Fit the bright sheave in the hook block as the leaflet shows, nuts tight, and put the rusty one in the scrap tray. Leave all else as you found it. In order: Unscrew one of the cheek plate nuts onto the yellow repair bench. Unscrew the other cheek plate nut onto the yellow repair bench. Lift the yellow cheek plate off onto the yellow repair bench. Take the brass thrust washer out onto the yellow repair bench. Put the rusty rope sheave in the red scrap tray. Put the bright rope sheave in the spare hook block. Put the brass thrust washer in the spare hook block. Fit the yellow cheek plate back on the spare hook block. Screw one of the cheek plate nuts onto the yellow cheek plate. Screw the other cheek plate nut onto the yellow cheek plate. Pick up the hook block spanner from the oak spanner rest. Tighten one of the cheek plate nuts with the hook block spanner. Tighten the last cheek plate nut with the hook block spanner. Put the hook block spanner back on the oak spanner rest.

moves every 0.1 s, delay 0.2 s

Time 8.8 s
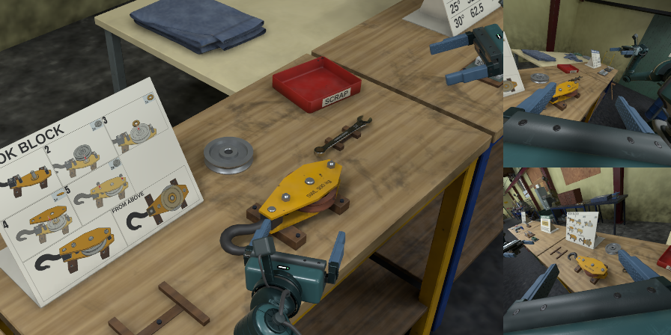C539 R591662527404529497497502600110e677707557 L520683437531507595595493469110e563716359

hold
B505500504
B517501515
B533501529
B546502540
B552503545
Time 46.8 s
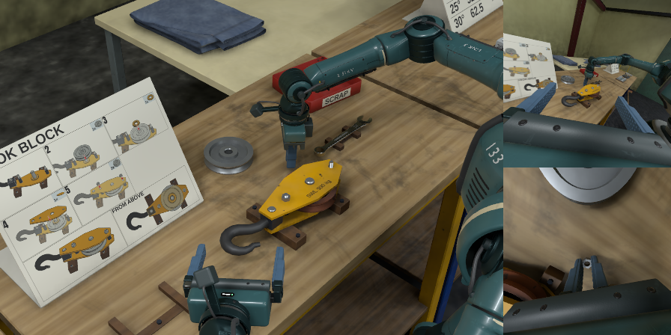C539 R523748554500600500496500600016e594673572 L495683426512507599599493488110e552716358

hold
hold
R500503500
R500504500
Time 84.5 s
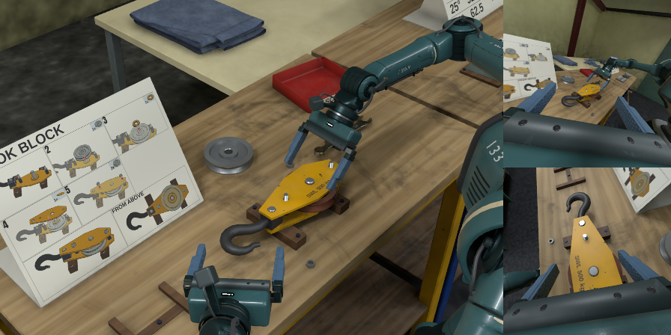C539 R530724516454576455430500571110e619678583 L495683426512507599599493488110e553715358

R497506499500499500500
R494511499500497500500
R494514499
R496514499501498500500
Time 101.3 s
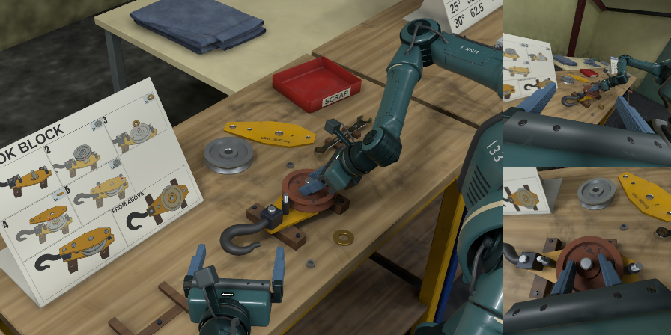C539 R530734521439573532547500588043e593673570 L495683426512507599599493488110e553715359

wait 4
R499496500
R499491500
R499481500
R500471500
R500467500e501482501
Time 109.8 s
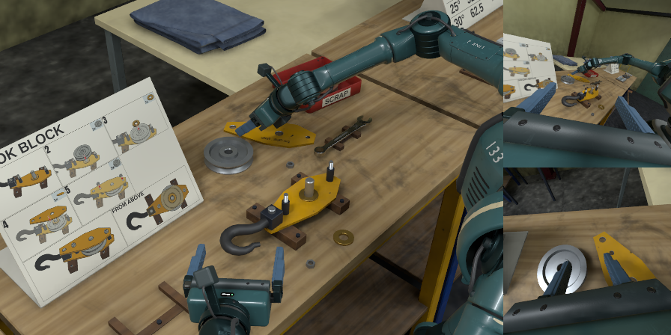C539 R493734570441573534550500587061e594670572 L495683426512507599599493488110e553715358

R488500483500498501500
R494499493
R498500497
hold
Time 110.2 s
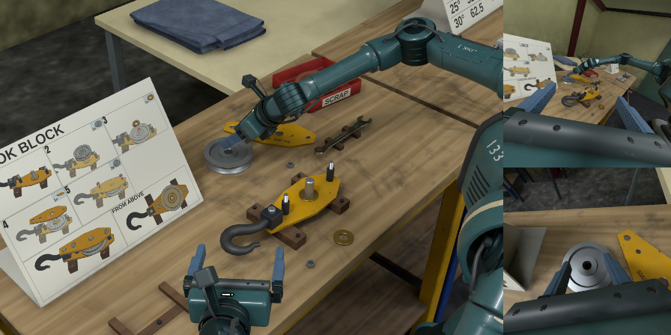C539 R487734561440573533548500588061e588671567 L495683426512507599599493488110e553715359

R500500499
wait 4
R500501501
hold
R500501501
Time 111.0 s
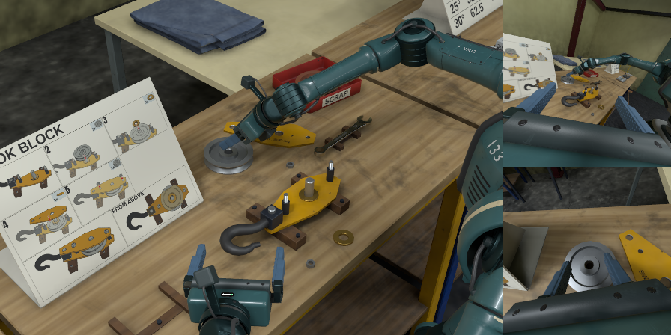C539 R487734561440573533548500588061e588671567 L495683426512507599599493488110e553715359

hold
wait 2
R499504500
R498508500
R497513501500499499500
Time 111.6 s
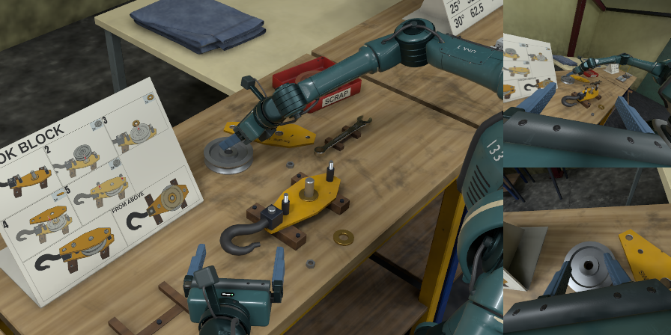C539 R487735561440573533548500588061e588672567 L495683426512507599599493488110e553715359

R496516502
R496515501
R497512500
R498508501
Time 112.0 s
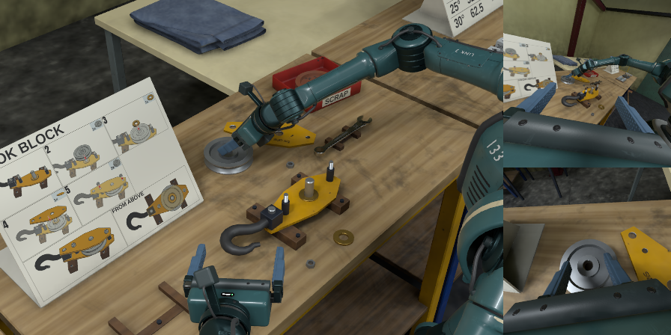C539 R485741562440573532547500588061e586675565 L495683426512507599599493488110e553715359

R499505501
R500503500
hold
hold
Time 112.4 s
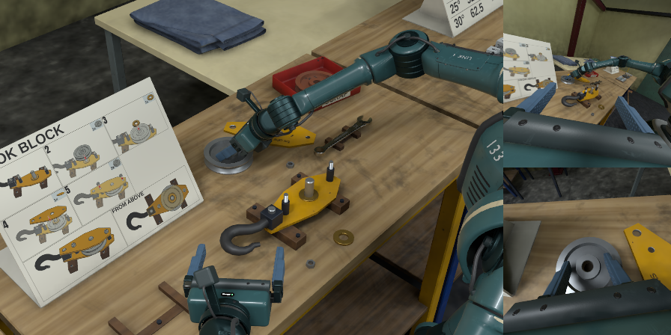C539 R484744562440573532547500588060e586677564 L495683426512507599599493488110e553715359

R500501499500500500460
R500500500500500500460
R500500500500500500460
R500500501500500500460
R500500500500499500490
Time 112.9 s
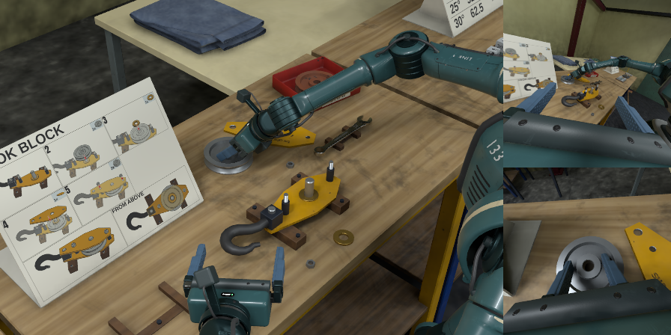C539 R484744562440573532547500588044e586677564 L495683426512507599599493488110e553715359

R500500500500499500490
R500500500500500499490
hold
hold
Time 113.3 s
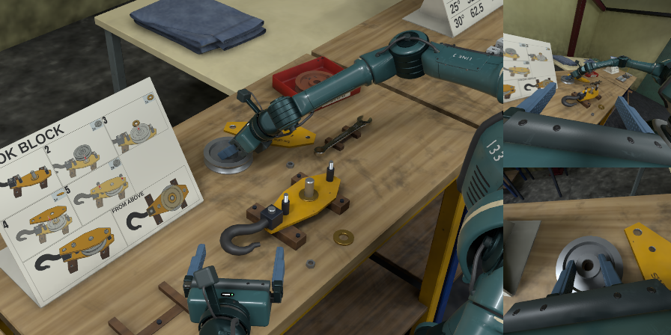C539 R484744562440573532547500588042e586677564 L495683426512507599599493488110e553715359

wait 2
R500495500
R501489499
R505479495
R510470489
R521467480e515480515
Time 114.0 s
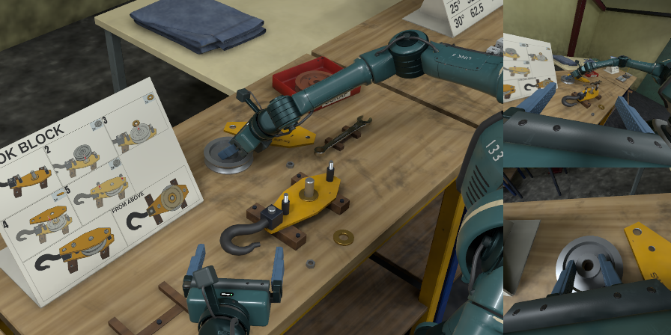C539 R485743562442575532547499588042e587675565 L494683426512507599599493488110e553715359

R530471472e516480515
R534474468e517485514
R535475467e514489512
R535476467e511489508
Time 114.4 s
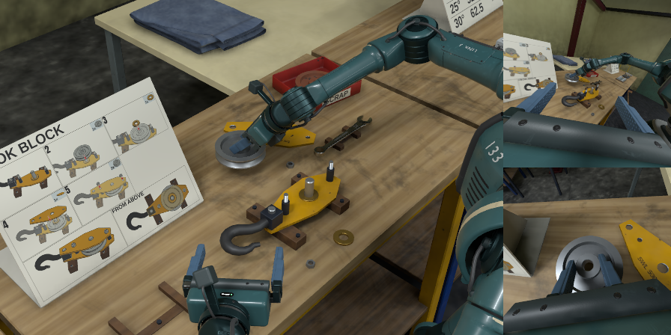C539 R496732552441574532547499588042e593668571 L494683426513507599599493488110e553715358

R535476468499500501500e509488506 Le501499500
R535475467e507487504
R535476467e503488501
R535478467e499491498
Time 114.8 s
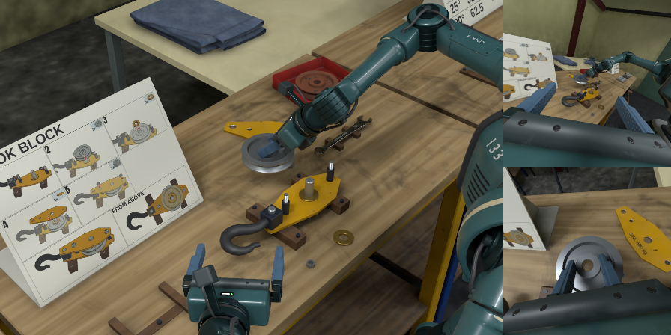C539 R514722537441575532547499588042e597664574 L494683426513507599599493488110e553716358

R533482468e497493498
R528493474e494498495
R520501480e493502495
R512502489e495502496
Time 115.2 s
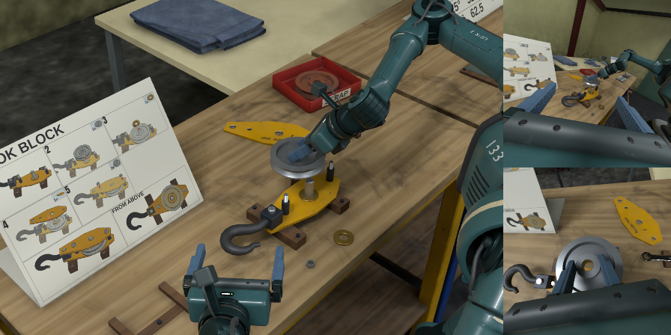C539 R529717524441574532547499588042e596661573 L495683426513507599599493488110e553715358

R506500494e498500499
R503497497
hold
hold
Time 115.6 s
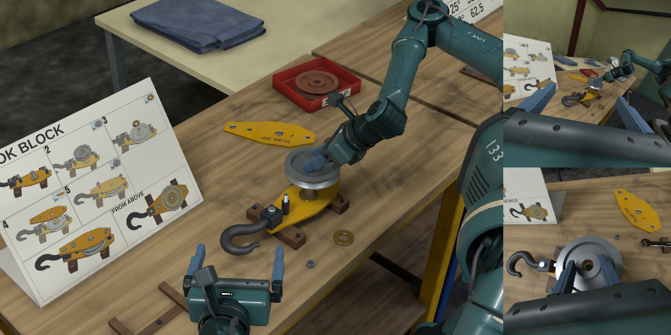C539 R532719521441574532547500588042e594662572 L494683426512507599599493488110e553715358

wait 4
R501496499
hold
hold
R499500499501500502500
R497505499
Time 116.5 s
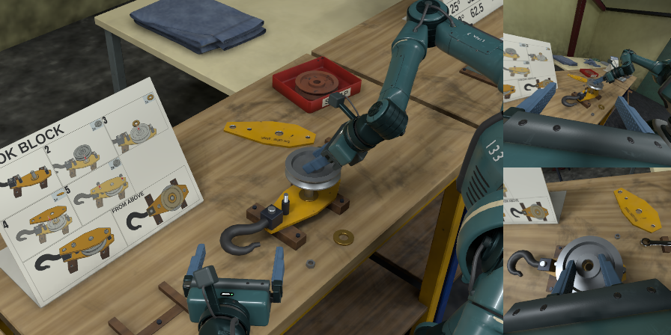C539 R532718521441574532547500588042e594662572 L494683426512507599599493488110e553715358

R498508499
R499507499
R501508499
R501509500
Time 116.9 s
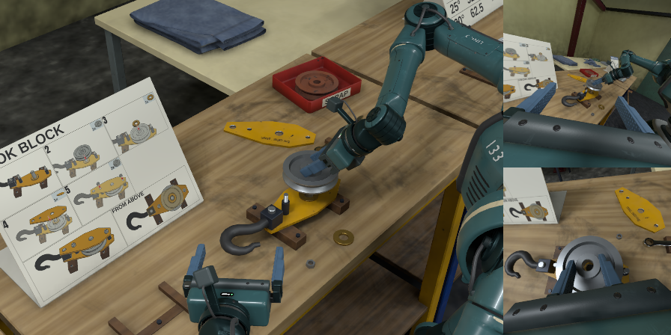C539 R531723521440573532547500588042e593665571 L494683426512507599599493488110e553715358

R502512500
R501515500
R501514499e498505499
R501512500501500501500
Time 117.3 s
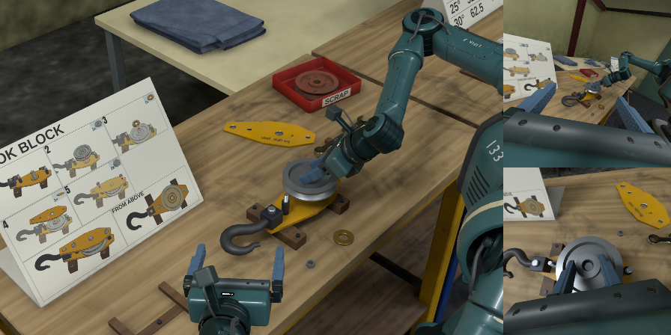C539 R531728521440573532547500588042e593669571 L494683426512507599599493488110e553715358

R501508500
R501504500
hold
hold
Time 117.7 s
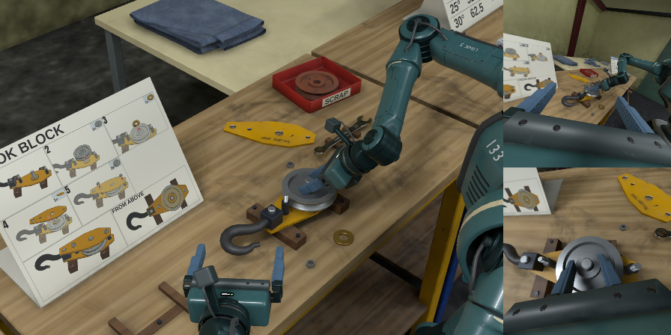C539 R531734521439573532547500588042e592671570 L494683426512507599599493488110e553715358

hold
R500500500499500499510
R500499500499500499518
R500499500500500500500
R501501500
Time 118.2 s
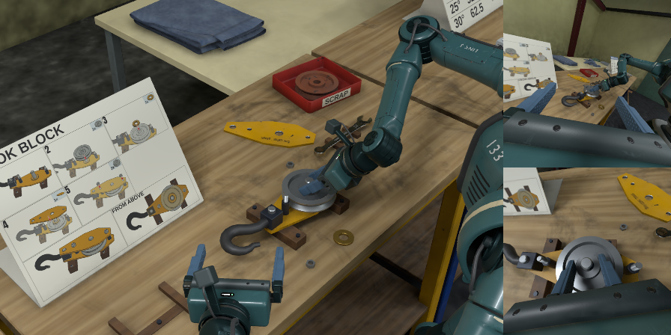C539 R530733521439573532547500588053e592671570 L495683426512507599599493488110e553715358

hold
R501500500
R501497500
R500493500
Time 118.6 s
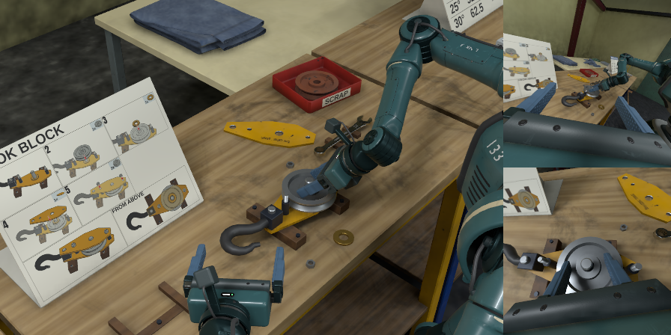C539 R531734521439573532547500588060e592671570 L495683426512507599599493488110e553715359

R500486500
R501480499
R503480495500500499500
R506485490499500499500
